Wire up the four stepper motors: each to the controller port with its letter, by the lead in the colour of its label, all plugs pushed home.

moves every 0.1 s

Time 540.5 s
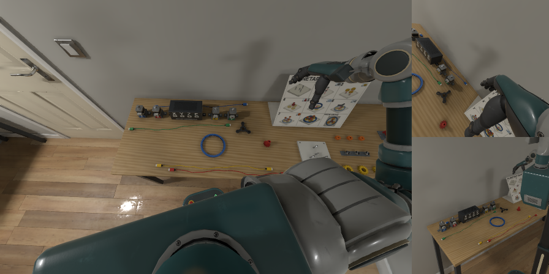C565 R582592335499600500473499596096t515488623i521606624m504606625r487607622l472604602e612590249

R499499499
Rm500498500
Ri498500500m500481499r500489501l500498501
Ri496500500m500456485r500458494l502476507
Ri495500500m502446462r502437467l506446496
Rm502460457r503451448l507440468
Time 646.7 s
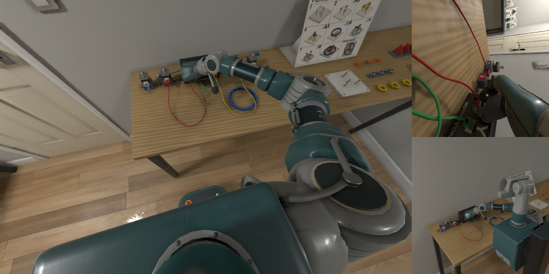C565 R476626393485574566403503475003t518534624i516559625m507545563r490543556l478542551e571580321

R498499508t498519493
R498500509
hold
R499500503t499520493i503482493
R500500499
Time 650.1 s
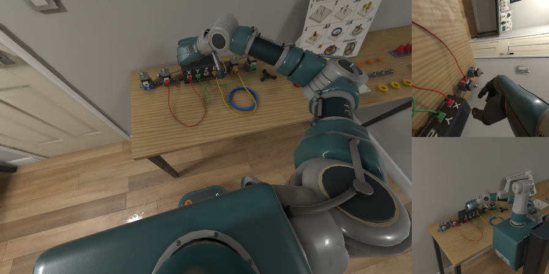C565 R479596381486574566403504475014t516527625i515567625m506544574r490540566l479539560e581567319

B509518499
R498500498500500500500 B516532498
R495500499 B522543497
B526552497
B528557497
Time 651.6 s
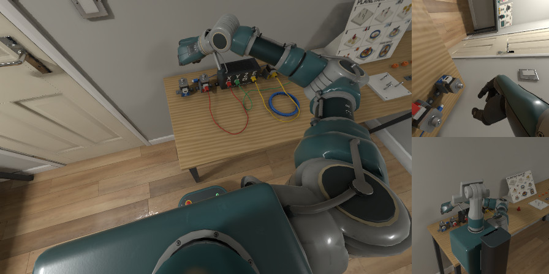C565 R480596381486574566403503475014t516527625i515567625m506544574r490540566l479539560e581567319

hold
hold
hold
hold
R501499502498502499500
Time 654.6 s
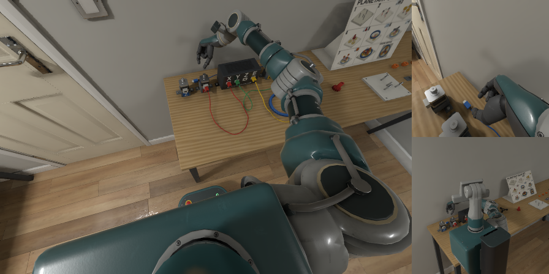C565 R493614403469591471432500574014t516527625i515567625m506544574r490540566l479539560e562573326

R500537500
R499527499
R500513498500500500500
R500504498
hold
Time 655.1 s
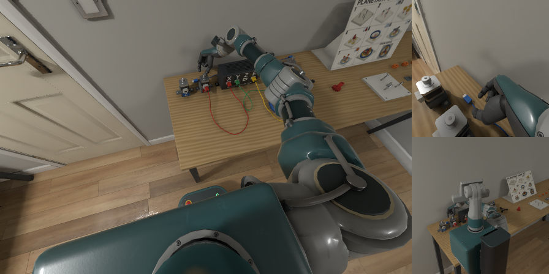C565 R493626403467590470434500575014t516527625i515567625m506544574r490540566l479539560e559578325

hold
R499499498
R494499497
R485499495
R477504494501501500500
R475512493e490504501
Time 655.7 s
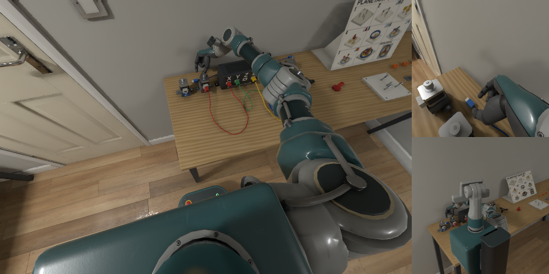C565 R488626402467590471434500575014t516527625i515567625m506544574r490540566l479539560e557579325

R481517494
R490518496500501500500
R498516498
R500513498
R500508499501502500500
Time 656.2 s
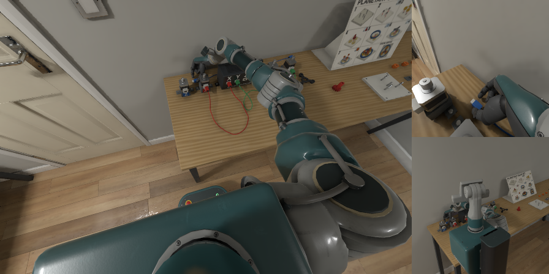C565 R483634401467590471435500576014t516527625i515567625m506544574r490540566l479539560e554582325

R499503501501505500500
R501500503500510500500
R501500504500515499500t499500500
R502500503500518499500
R502500502501519500500
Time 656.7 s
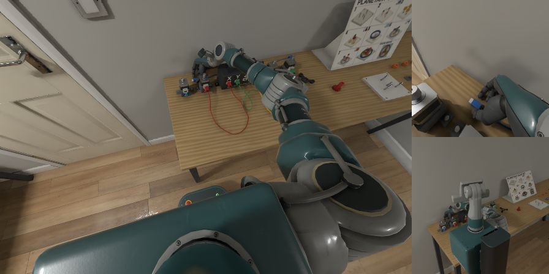C565 R483635403463590478451500587014t516526625i515567625m506544574r490540566l479539560e558582324

R502500502501516501500
R501501501500512501500
R500502500500507500500
Rt499501499
hold
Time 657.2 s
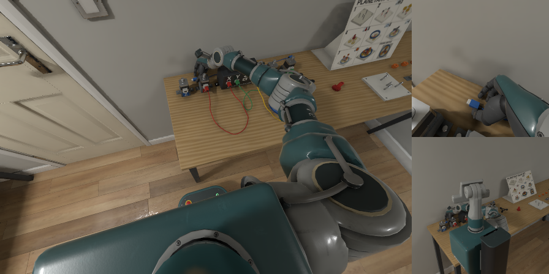C565 R484636405458590486468500595015t516526625i515567625m506544574r490540566l479539560e562581323

hold
Rt498502500
Rt499503500i500498500
R499500498t499504500i500496500
R499500497t500505500i500495500
Rt499505500i500495500
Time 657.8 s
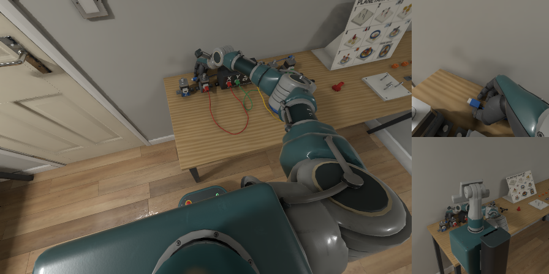C565 R484636405459590486468500595011t516527624i516564625m506544574r490540566l479539560e562581323

Rt499505500i500495500
Rt499505500i500495500
Rt499505500i500495500
Rt499502499i500498499
Rt500508497i501493497m500500499r500500499l500500499
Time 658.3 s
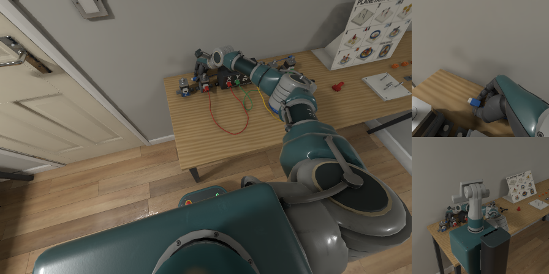C565 R484635405458590486468500595006t516530625i516559626m506544574r490540566l479539560e563581323

Rt501513495i502488495m500500497r500500497l501500497
Rt501516495i502486495
Rm500500497r500500497l501501497
Rt500510497i501491497m500500497r500500497l501501497
Rt500506499i501495499m500500497r500500497
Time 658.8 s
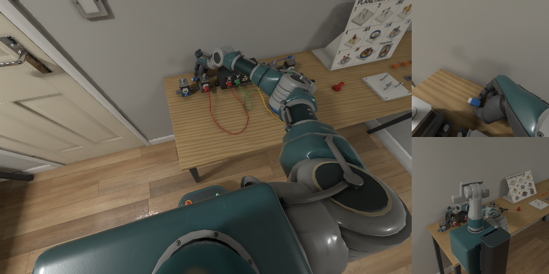C565 R484636404459590486467500595004t516532624i516558625m506544570r490540561l479540555e563581323

R500500498500501500500m500500497r500500497l500500498
Rt500507499i501493498m500500497l500500498
Ri501493498m500500497r500501498l500501498
Rt500508498i501492497m500500497
R499495499t500512496i502487495m500500497r499501499l500501499
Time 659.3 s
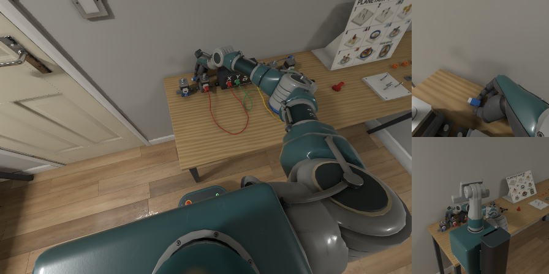C565 R484636404458590486468500595004t516532624i516559625m507544565r491541558l479541552e563581323

R499485499t501515495i503485494m500501498r499501498
R499470499t501513496i502487495m500501498l500501499e505485505
R499456499t501508498i501492498r500501498e508479505
R500447498500502500500r500501499e510476504
R504443497500505500500r500501499e513476502
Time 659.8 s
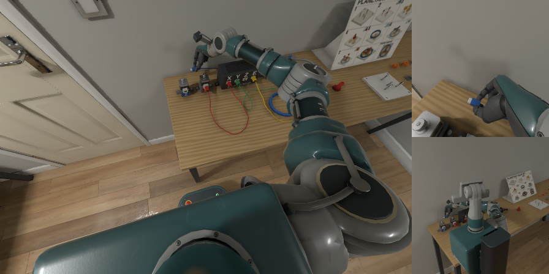C565 R484617404458590487470500595005t515532624i516559626m507545563r490542556l479542551e567574324

R512444494500509500500e520475498
R523449491500512500500t501510497i502489496
R533456488500514500500t501512496i502487495
R540464486500515500500t501514495i502486494
R545469484499516500500t502516495i502485494
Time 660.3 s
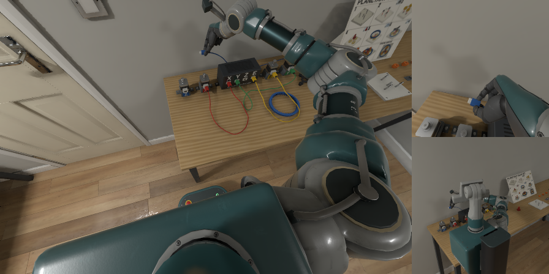C565 R500595400456590498493499600004t515532624i516558625m507545563r490543556l479542551e581563319

R547472483499516500500t502518494i503483493
R548472483500516500500t502519494i503482493
R548473483500517499500t503519494r500501500
R548474483499518499500
R547474484499518500500e525485476
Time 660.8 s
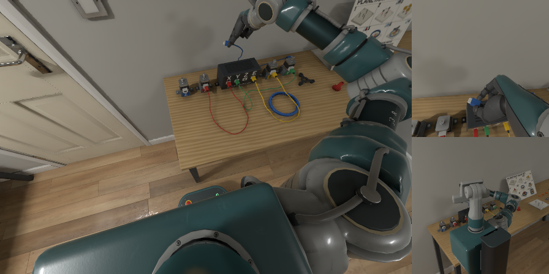C565 R525581392458590511524499597004t515533624i516558625m507545563r490543556l479542551e598557307

R547473484500518500500
R548473484500518499500
R548473483499518499500t502516495i503483494
R547474483499518500500t502518494i503482493
R548476483499518500500
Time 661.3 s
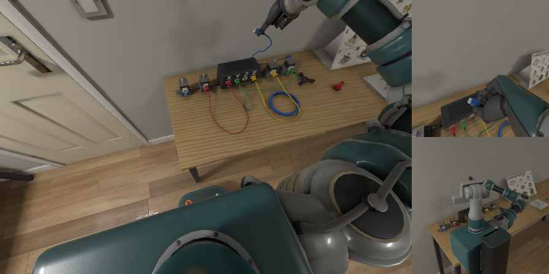C565 R549568385463590524554500584004t515533624i516558625m507545563r490543556l479542551e608551295

R549482482500518499500
R543499481500518499500
R529523481500518500500
R512543485499518500500
R496553490499518499500t502512496i502487495
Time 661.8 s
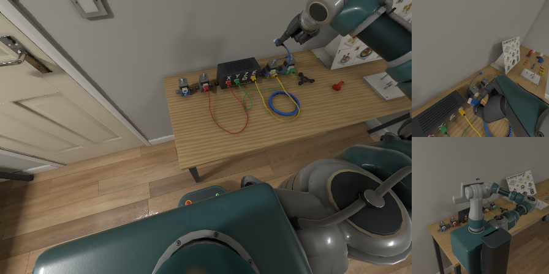C565 R565576378472590534577500563004t515533624i516558625m507545563r490543556l479542551e614550284

R486555493499517499500t502507498i502492497
R482555494500516499500t502508498i502491497e491508518
R483555493500516500500i501492498e487511521
R483554493500516500500
R484555493500515500500i501492497
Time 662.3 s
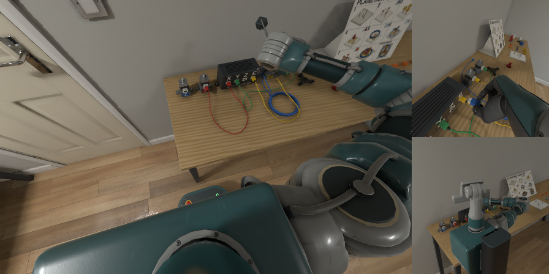C565 R558605376483590541592500539005t516532624i516559626m507545563r490543556l479542551e608557294

R484551495500513499500
R487544495500510499500
R490532496
R494519497500502500500
R497508498
